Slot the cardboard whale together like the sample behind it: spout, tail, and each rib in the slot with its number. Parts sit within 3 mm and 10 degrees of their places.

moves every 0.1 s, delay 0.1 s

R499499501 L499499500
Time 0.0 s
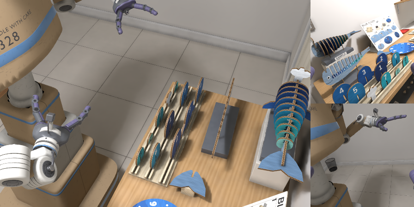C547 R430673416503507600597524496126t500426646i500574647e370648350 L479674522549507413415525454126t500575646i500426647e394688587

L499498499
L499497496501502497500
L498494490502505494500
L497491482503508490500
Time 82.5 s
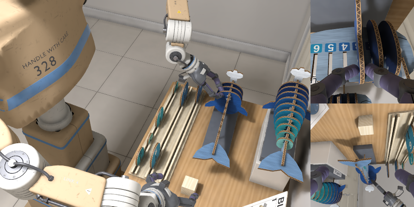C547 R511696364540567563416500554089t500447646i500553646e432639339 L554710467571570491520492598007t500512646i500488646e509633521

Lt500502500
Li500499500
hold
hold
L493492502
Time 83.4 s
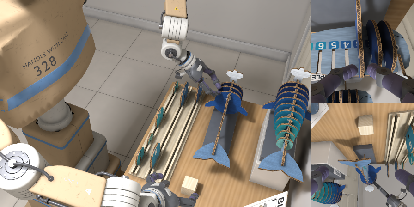C547 R511696364540567563416500554089t500447646i500553646e432639339 L550706469571570488525492597013t500515646i500485646e509630526

L495501515500516501500
L498503516500518502500
L498502516500519502500
L498502515499519501500
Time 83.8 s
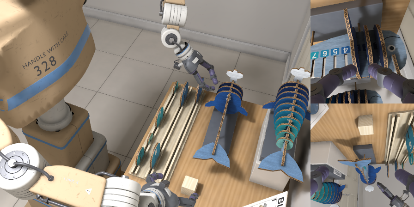C547 R511696365540567563416500554089t500447646i500553646e432639339 L548706474564572473546491588014t500516646i500485646e503630547

L499502514499519501500
L499502515499519501500e482500529
L499502515499519501500
L499502514499519501500
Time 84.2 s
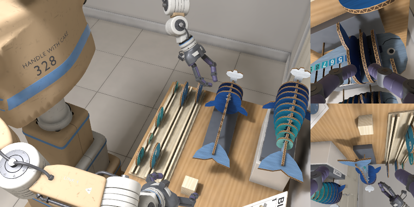C547 R511696365540567563416500554089t500447646i500553646e432639340 L547708480553572456569493572014t500516646i500485646e495631561

L499503515500519501500
L499502515500518501500
L499502514500518501500
L498502514500519501500
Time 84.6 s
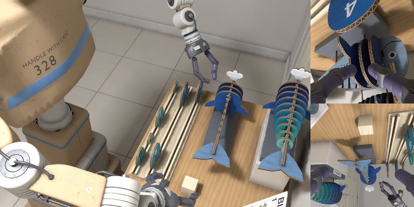C547 R511696365540567563416500554089t500447646i500553646e432639340 L547710486538573443586494551014t500516646i500485646e491631567

L498503514500518501500
L499503514500518501500
L499502513500518501500
L498502513501519502500
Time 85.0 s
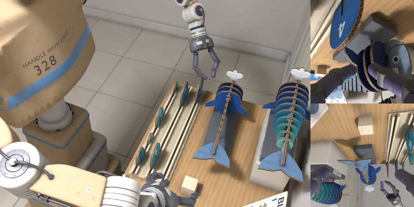C547 R511696365540567563416500554089t500447646i500553646e432639340 L546711492521573435596496526014t500516646i500485646e491631566

L498502513501518502500
L499502513500518501500
L498502513500518501500
L498502512500518501500
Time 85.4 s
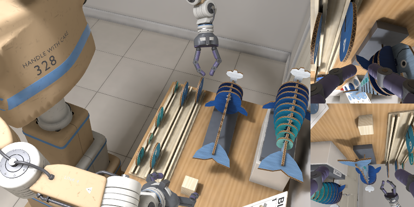C547 R511696365540567563416500554089t500447646i500553646e432639340 L546713498501574432600497499014t500516646i500485646e496631561

L498502512500518501500
L498502511500517501500
L498501511501516501500
L498500508501512501500
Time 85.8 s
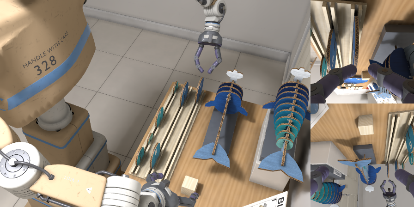C547 R511696365540567563416500554089t500447646i500553646e432639339 L545715504483573434596499474014t500516646i500485646e502632550

L498499504500507501500
L498499502500504500500
hold
hold
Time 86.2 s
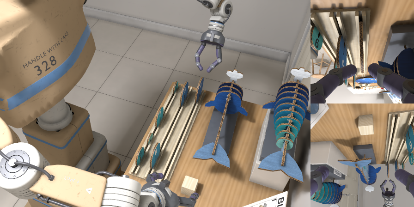C547 R511696365540567563416500554089t500447646i500553646e432639339 L545715506476573437593500464014t500516646i500485646e504633545

hold
hold
L497498499
hold
hold
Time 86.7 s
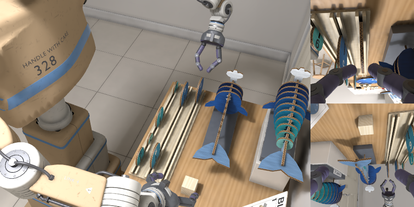C547 R511696365540567563416500554089t500447646i500553646e432639339 L544715506476573437593500464014t500516646i500485646e504633546

hold
L496504494
L494510489
L493512487
L493511488t500495500i500504500
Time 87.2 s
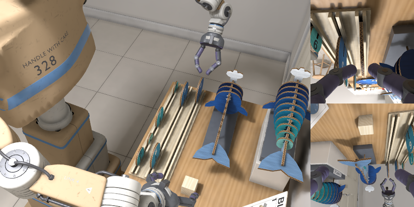C547 R511696365540567563416500554089t500447646i500553646e432639339 L543718503475573437593500464014t500516646i500485646e504635545

L495506492
L496503496t500495500i500504500
Lt500495500i500504500
L498498499t500495500i500504500
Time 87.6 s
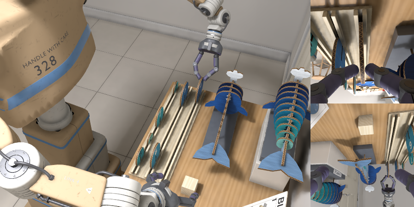C547 R511696365540567563416500554089t500447646i500553646e432639339 L542722500476573437593500464006t500511646i500489646e504637544

Lt500495500i500504500
Lt500496498i500506497
L498497500t500492495i500514493
L498490500t500488493i500520489
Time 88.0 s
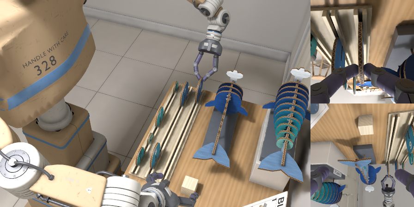C547 R511696365540567563416500554089t500447646i500553646e432639339 L542722500476573437593500464002t500508646i500490647e504636544

L498482500500499500500i500518491
L498473499500494500500i500518491
L497468499500489500500
L497462500500485500500e484485532
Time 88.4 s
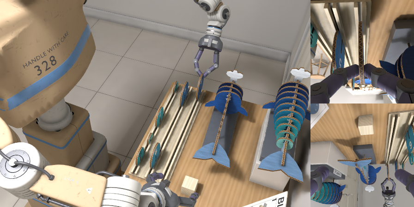C547 R511696365540567563416500554089t500447646i500553646e432639339 L542714500480574435595500470000t500508645i500491646e501629552

L497461500500483500500
L497462498500482500500
L497467494500483501500
L497475488500482501500
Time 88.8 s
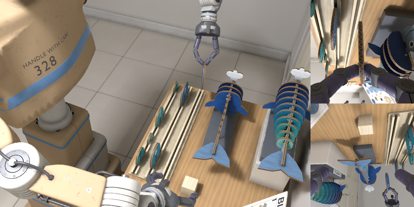C547 R511696365540567563416500554089t500447646i500553646e432639339 L542698499497574432600499494000t500508645i500491646e491625566

L497482483500482500500
L497485481500483500500
L496487480499483500500
L496488480499482500500
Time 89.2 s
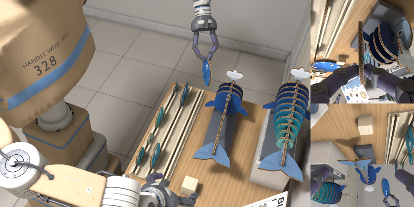C547 R511696365540567563416500554089t500447646i500553646e432639340 L542691492514574434598500521000t500508645i500491646e487626571

L497488479500482500500
L497487479500482500500
L496488479500482500500
L497488479500482500500
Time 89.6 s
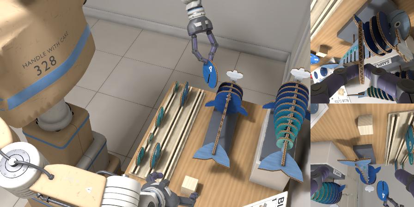C547 R511696365540567563416500554089t500447646i500553646e432639340 L542687483531574440589500546000t500508645i500491646e488625569

L497488479500482500500e516488480
L497488479500482500500
L497488479500482500500
L497488478500481500500
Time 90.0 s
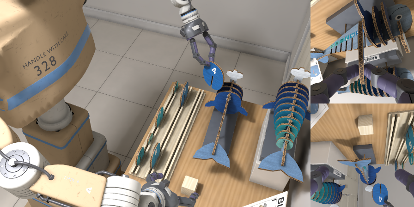C547 R511696365540567563416500554089t500447646i500553646e432639340 L542682475546574451573500568000t500508645i500491646e495619560

L498489479500481500500
L503491480500482500500
L508495482500482500500
L515500484500483500500
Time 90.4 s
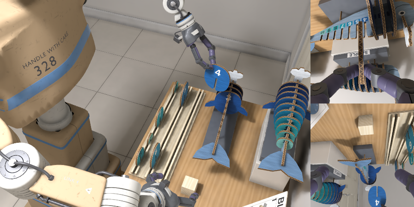C547 R511696365540567563416500554089t500447646i500553646e432639339 L544679466557574464553500585000t500508645i500491646e504612541

L519504487500484500500e508491456
L517505491500487500500e505494466
L512503495500492499500e503499478
L505501499500496499500
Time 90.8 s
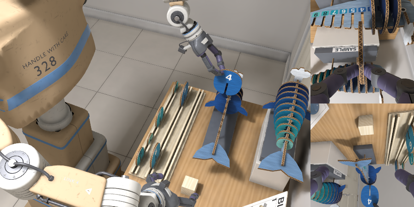C547 R511696364540567563416500554089t500447646i500553646e432639339 L551681462563574477534500594000t500508645i500491646e506610528

hold
hold
hold
L499499500
hold
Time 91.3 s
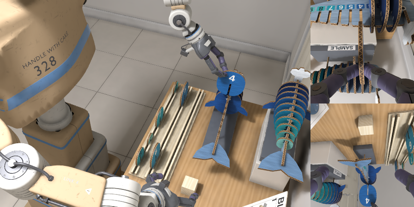C547 R511696364540567563416500554089t500447646i500553646e432639339 L553681462564574479532500595000t500508645i500491646e506610527

L499500501499500499500
L499503502498501498500
L499507502
L499511501
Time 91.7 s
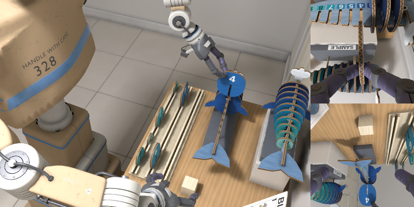C547 R511696365540567563416500554089t500447646i500553646e432639339 L553683462565572477533501595000t500508645i500491646e507611528

L499517500
L499525500
L499531500
L498534501
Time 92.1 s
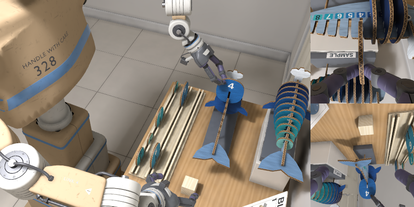C547 R511696364540567563416500554089t500447646i500553646e432639339 L553693462565572477532501595000t500508645i500491646e508618527

L498532501500500499500e503519494
L498525500501499499500
L498519499502496499500
L498515499505493498500
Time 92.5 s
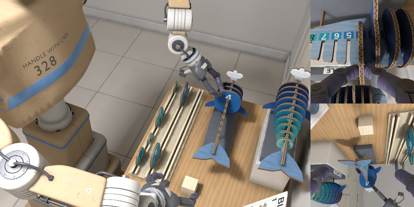C547 R511696365540567563416500554089t500447646i500553646e432639339 L553705461567572480530499595000t500508645i500491646e509625523

L498512499506492498500
L498509499505493498500
L498505499503495499500
hold
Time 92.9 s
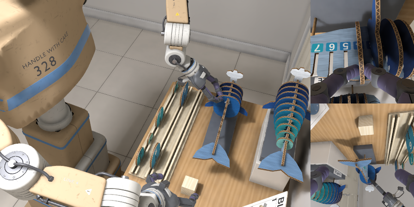C547 R511696364540567563416500554089t500447646i500553646e432639339 L553710461570571491521492597000t500508646i500491645e509629512

hold
hold
Lt500491496i500513495
L499499501t500497499i500505499
Lt500501500i500499500
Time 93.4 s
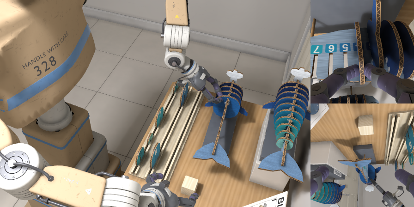C547 R511696364540567563416500554089t500447646i500553646e432639339 L553710461570571492520491598001t500508646i500491646e509629512

Lt500503500i500497500
hold
hold
Lt500502500
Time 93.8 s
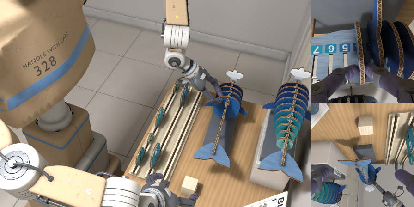C547 R511696364540567563416500554089t500447646i500553646e432639339 L553710461569571492520491598006t500511646i500488646e509629512

Lt500502500
Lt500502500i500499500
hold
Lt500501500i500499501
